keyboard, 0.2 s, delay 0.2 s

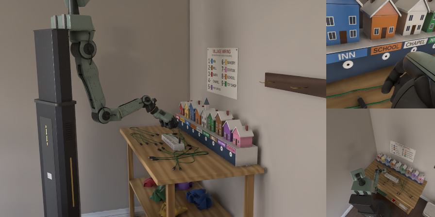R 40 553 2442, 22 88 41, 88 0 -48, 19, tips 22 29 129, 23 83 130, 8 52 89, -13 48 80. Base. Camera 613, 0 17 99, 100 2 0

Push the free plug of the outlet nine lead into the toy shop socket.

> d12 f24 w12 e3
